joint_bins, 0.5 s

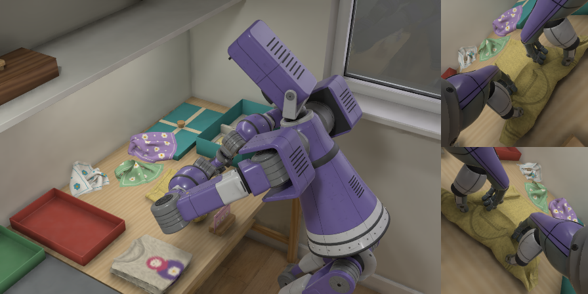R joints 79 39 -83 120 30 -77 66, 423 -53 25, -14 -4 -99, 95 27 -14, 40, tips 15 19 124, 21 74 125, 4 75 126, -12 75 122. L joints 86 43 -90 121 33 -72 69, 424 73 25, -13 4 -99, -95 28 14, 40, tips 15 -19 124, 21 -75 125, 4 -74 125, -12 -75 122. Torso joints 423. Base. Camera -459 1295 1281, 44 -70 -55, -85 -53 0

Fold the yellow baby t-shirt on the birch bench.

126 129 128 130 124 129 130 69 128 134 128 128 122 128 128 120 128 128 122 128 126 129 127 131 123 128 130 73 128 123 128 128 134 128 128 134 128 128 136 128 128 128 128 128
